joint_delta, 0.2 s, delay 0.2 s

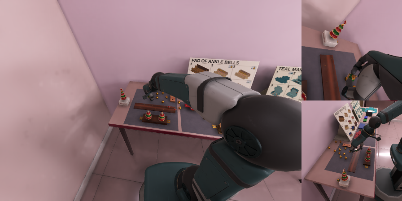R joints -22 0 118 24 -12, 506 185 112, 8 -11 -99, 85 52 1, 10, tips 18 29 107, 18 63 108, 7 45 65. Torso joints 476. Base. Camera 21 173 579, 70 0 -71, 0 -100 0

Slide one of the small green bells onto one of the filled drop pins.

R452373612524522496t500502498i500496499m500500500 B500500500
